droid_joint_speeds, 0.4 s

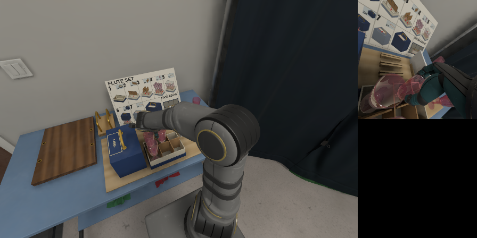R joints 43 10 60 123 -60 48 102, 463 14 969, 3 0 -100, 70 -71 2, 45, tips 12 10 104, 18 67 106, 3 69 105. Torso joints 538. Base. Camera 13 124 1512, 64 -30 -71, -42 -91 0

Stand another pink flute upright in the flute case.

[0.19, -0.42, 0.03, -0.11, 0.65, -0.05, -0.64, 0.03, 0.000, -0.039, 0.000, 0.000, 0.040, 0.000, 0.002, 0.036, 0.000, 0.000, 0.000, 0.000, 0.000]
